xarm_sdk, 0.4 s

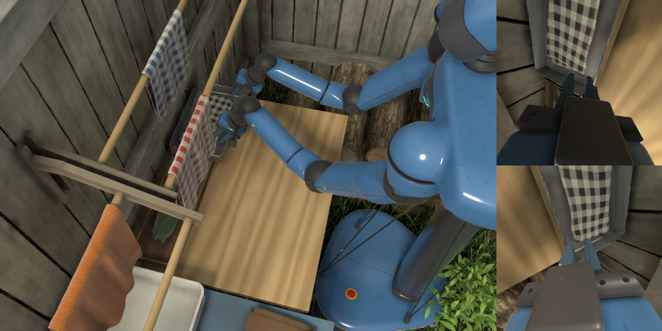R 719 -196 85, 52 7 -85, 85 11 52, 21. L 695 -3 87, 51 7 -86, -85 -12 -52, 21. Base. Camera 155 811 1423, 25 -47 -85, -91 -41 -5
right.set_servo_cartesian([718.9, -196.4, 85.4, 148.6, -0.1, 97.6])
right.set_gripper_position(192)
left.set_servo_cartesian([695.2, -2.5, 86.6, -148.8, 0.1, -82.1])
left.set_gripper_position(193)
base.move(0.0, 0.0, 0.0)

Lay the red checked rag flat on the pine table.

right.set_servo_cartesian([698.2, -193.8, 116.3, 142.5, 0.1, 97.6])
right.set_gripper_position(247)
left.set_servo_cartesian([671.4, -0.9, 117.6, -142.7, 0.1, -81.7])
left.set_gripper_position(248)
base.move(-0.1, 0.0, 0.0)
